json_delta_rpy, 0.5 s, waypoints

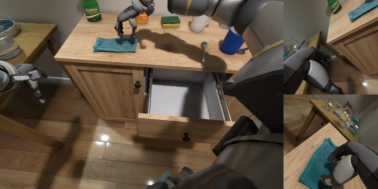R 744 -322 867, 2 2 -100, 68 73 3, 34, tips 13 16 104, 18 63 105, 3 63 105, -11 63 102, -23 65 92. L 677 39 870, 4 -1 -100, -95 31 -4, 81, tips 13 10 103, 18 -89 104, 3 -89 105, -11 -90 102, -24 -88 86. Camera 305 -45 1185, 43 -35 -83, -63 -77 0

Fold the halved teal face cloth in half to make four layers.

{"right": {"position": {"x": -14.1, "y": -15.3, "z": -1.1}, "rotation": {"roll": 0.4, "pitch": -0.3, "yaw": 0.0}, "grip": 0.43, "thumb": {"thumb_x": -0.1, "thumb_y": 0.1, "thumb_z": 0.0}, "index": {"index_x": 0.0, "index_y": -0.1, "index_z": 0.0}, "middle": {"middle_x": 0.5, "middle_y": 0.6, "middle_z": 0.0}, "ring": {"ring_x": -0.2, "ring_y": 0.4, "ring_z": 0.1}, "little": {"little_x": 0.1, "little_y": 0.2, "little_z": 0.0}}, "left": {"position": {"x": 0.1, "y": 0.2, "z": -0.2}}}
